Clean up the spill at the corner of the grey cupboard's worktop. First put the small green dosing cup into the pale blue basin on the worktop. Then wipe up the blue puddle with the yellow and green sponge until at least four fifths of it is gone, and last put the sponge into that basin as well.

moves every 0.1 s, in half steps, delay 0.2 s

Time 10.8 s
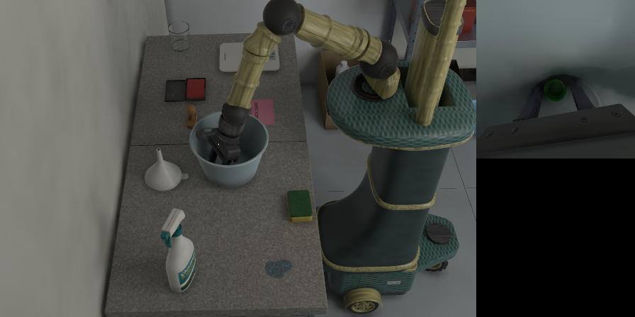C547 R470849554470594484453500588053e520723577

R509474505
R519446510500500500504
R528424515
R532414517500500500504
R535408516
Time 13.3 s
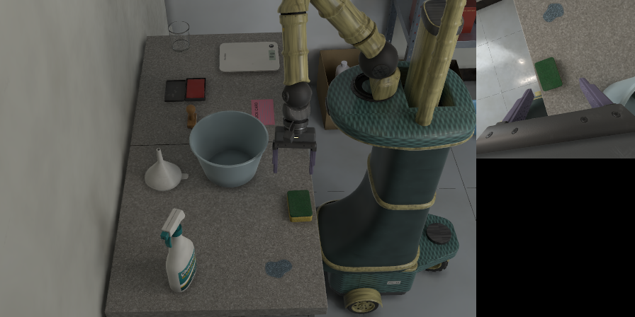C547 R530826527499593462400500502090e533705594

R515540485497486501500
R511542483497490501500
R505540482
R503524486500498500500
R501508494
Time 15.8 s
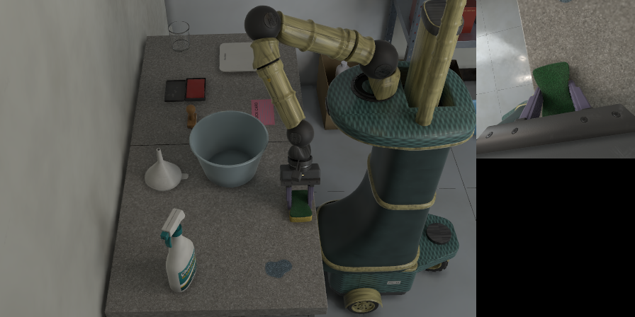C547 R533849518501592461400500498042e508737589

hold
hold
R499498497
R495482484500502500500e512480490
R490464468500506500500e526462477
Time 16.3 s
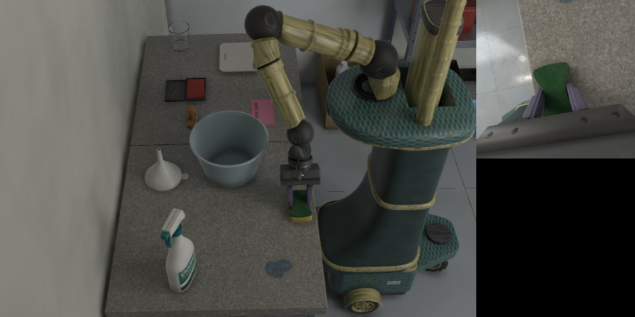C547 R533848518501592461400500498041e508737589

R483464446500516500500e526466459
R477474429500528500500e518486449
R471488426500534500500e510506447
R474496430500534500500e506518446
R476500431500534500500e506522446
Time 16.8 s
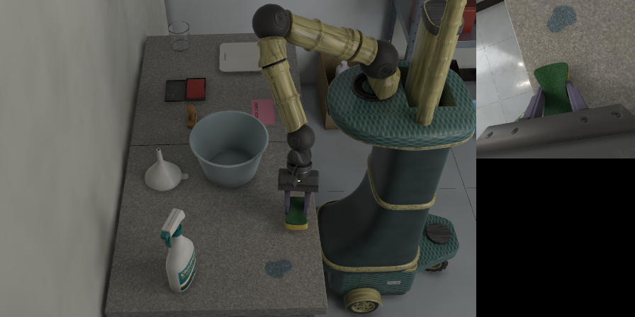C547 R528842503494592462401500516041e513732578

R476500431500536500500e507524445
R475500432499536502500
R477500433499534502500
R477500433499534502500
R475502432500534500500
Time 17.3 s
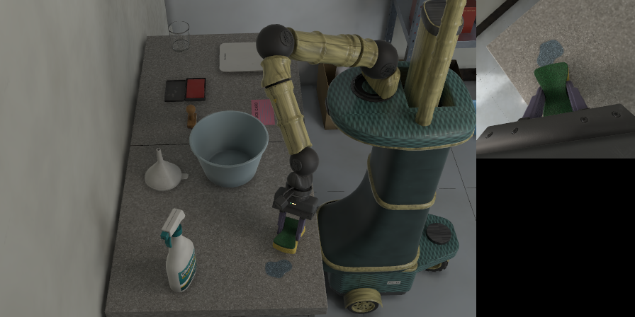C547 R522842484482592466412500547041e516738563

R476512435500532500500
R478524439499528502500e510548447
R485534456499518502500e505548460
R490536472
R495520488
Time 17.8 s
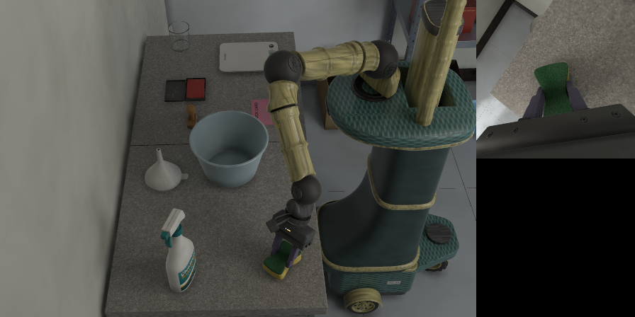C547 R516848467473592472427500569041e519748549

R499508497
hold
hold
hold
hold
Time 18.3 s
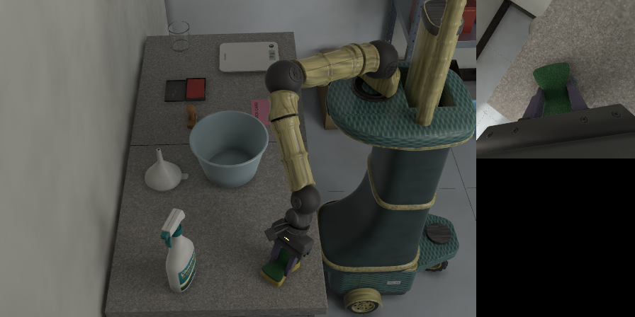C547 R516850467473592472427499569041e520751547

hold
R491500509
R482498517
R477498522
R479500523
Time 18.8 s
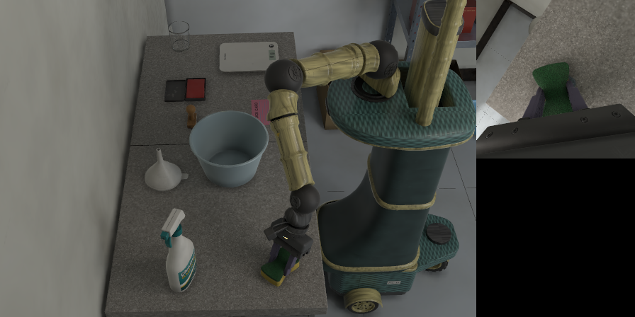C547 R514849468473592472427500569041e519750548

R479500523
R479502523
R477502522
R481500519
R486500513
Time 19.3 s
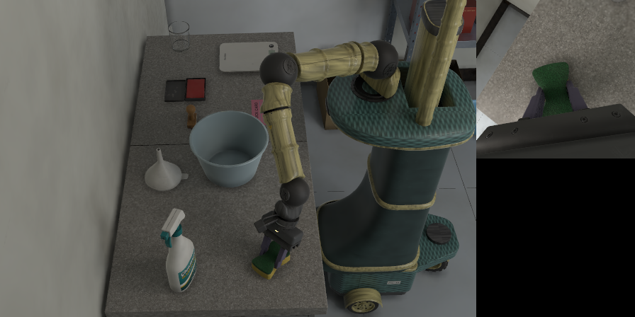C547 R508849474473592472427500568041e516748553

hold
hold
hold
R499496502
R499474506500502500500
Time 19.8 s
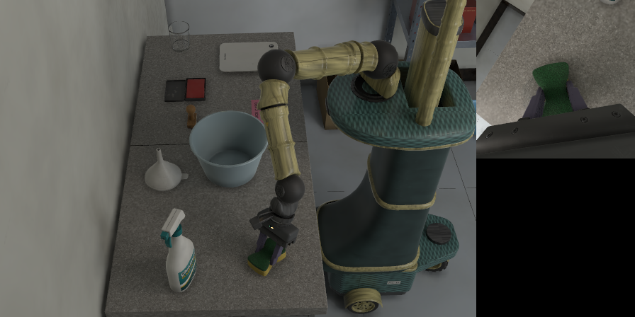C547 R507849475473592472427500568041e515748555

R497450514e500466525
R492428536501504498500e499450545
R487418559502508496500e500436564
R484418573502510496500
R484422577502510496500
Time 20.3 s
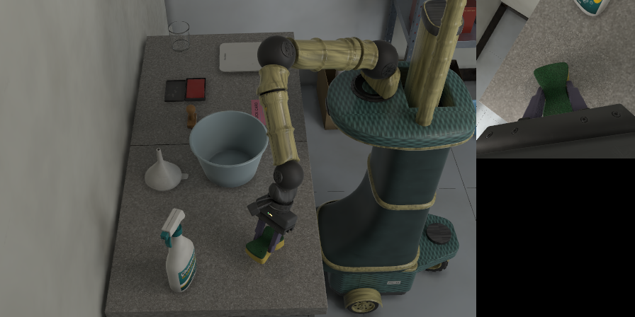C547 R505835483473593473430500571041e515737564

R482424577504510497500
R481426578504510497500
R481430583502510496500e518448582
R481436587502510496500e520454585
R477444594504510497500e523458585
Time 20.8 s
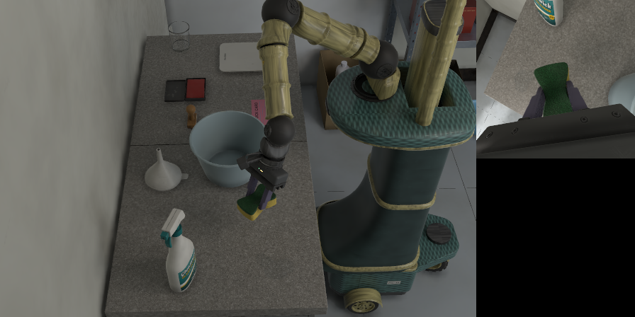C547 R499815504473594478437500577041e520720585

R478452597505510496500
R477462599503510495500
R476474605502512496500
R475484607504512497500
R475492607504510497500
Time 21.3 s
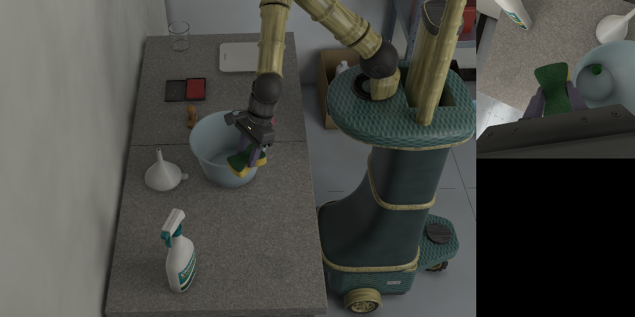C547 R493803531474595482445501583041e527710608

R475502607502510496500e521498577
R476508605502510496500
R480508585502508496500
R486506560
R493504530503502499500
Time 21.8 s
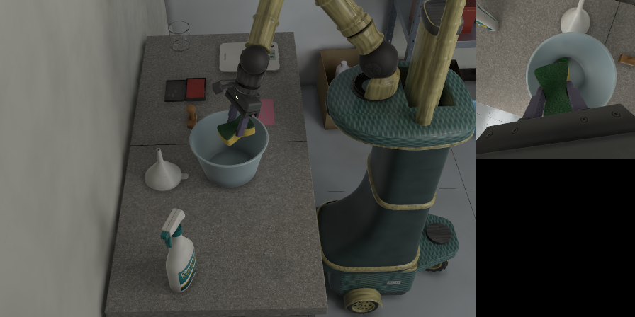C547 R486803559476596486453501588041e533708626

R498502512
hold
hold
R502526501501500498500
R503556499502500496500
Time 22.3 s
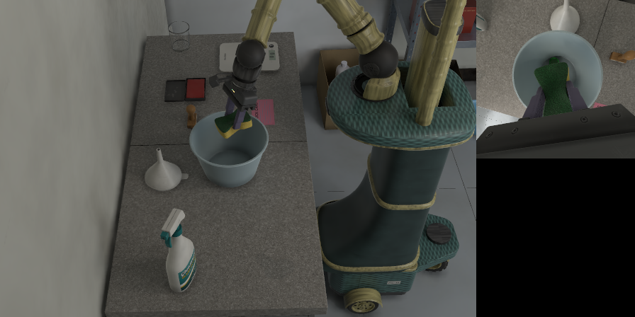C547 R485804562476596487453500588041e534709629

R503582499504500493500
R504594502505500491500
R505600503504500493500e442556485
R505600503504500493500
R504588500503500495500
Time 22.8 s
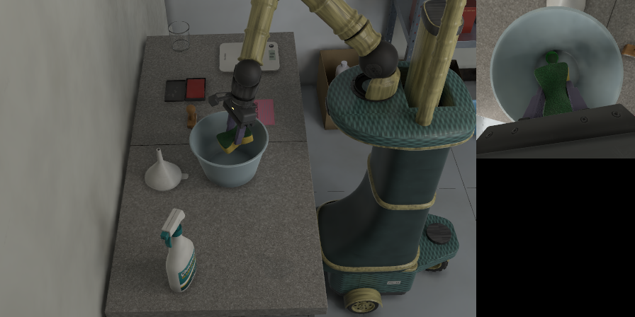C547 R486826562482598491453500588041e522719624

R503576499502500496500
R502562501
R500548500
R500524500
hold
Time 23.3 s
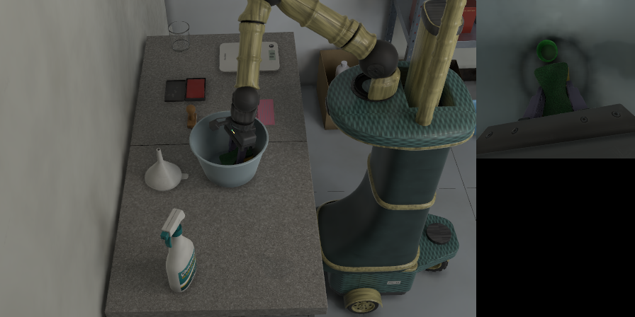C547 R486845562485599492453500588041e512731620

hold
R500500500
R500500500500500500531
hold
hold
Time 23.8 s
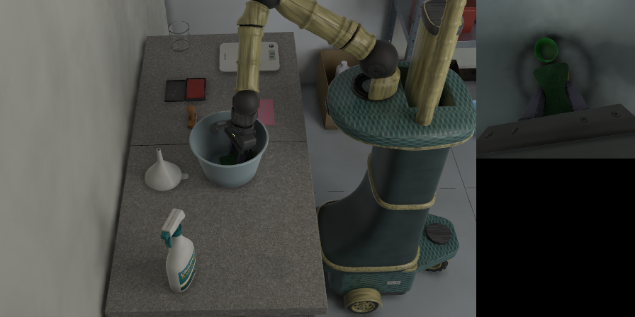C547 R486846562485598492453500588055e511732620

hold
R500494500
R500472500
R500444500499500502500e526466516
R500418500497500505500e542450523
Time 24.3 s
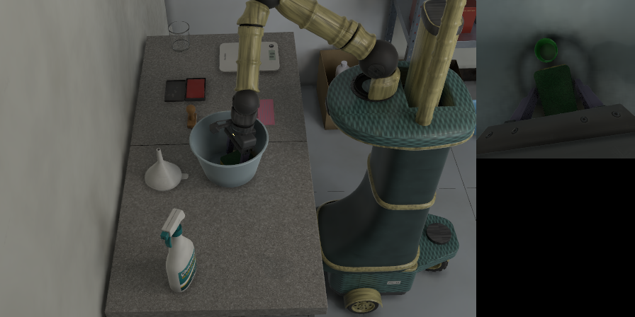C547 R486844562485598492453500588072e513730620

R502402501496500507503e554436522
R505394503495500509500e566430521
R507394504493500512505e574428523
R511396506491500518500e584428522
R512400507490500519500
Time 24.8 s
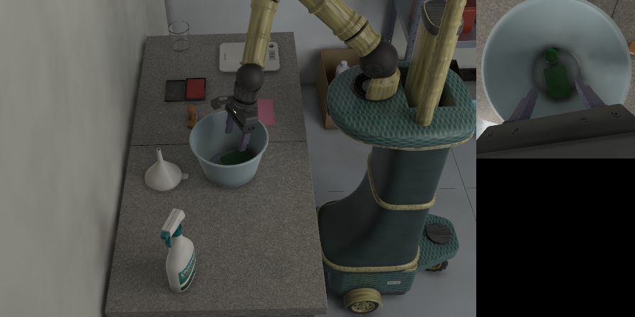C547 R487818563477597488453500588080e528713626

R513418505491500518500
R510442503493500512500
R504470502
R499492502499500502503
hold
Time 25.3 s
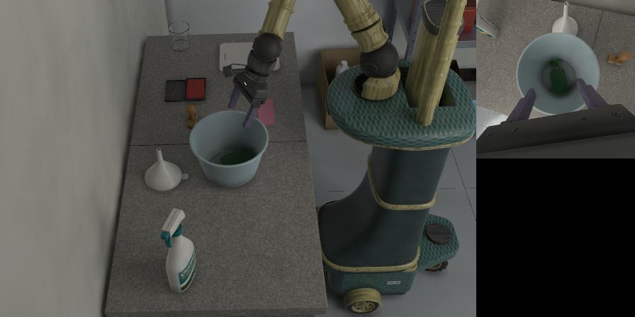C547 R490799564464592481453500589080e546700629

hold
R503500499
hold
hold
hold
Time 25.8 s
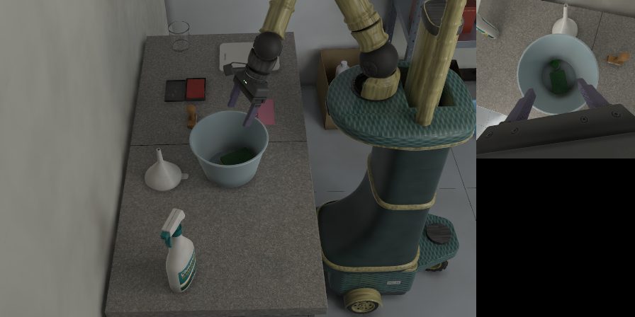C547 R490799564464591481453500588083e546700628

hold
hold
hold
hold
hold
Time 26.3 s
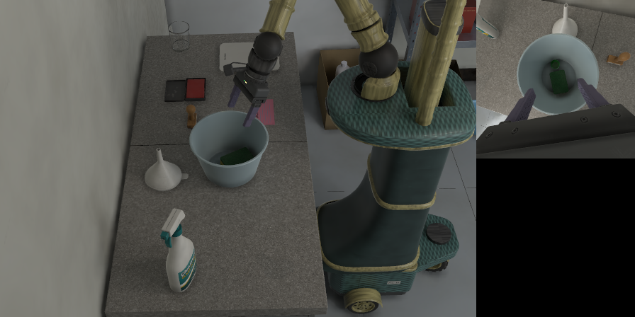C547 R490799564464591481453500588083e546700628

hold
hold
hold
hold
hold
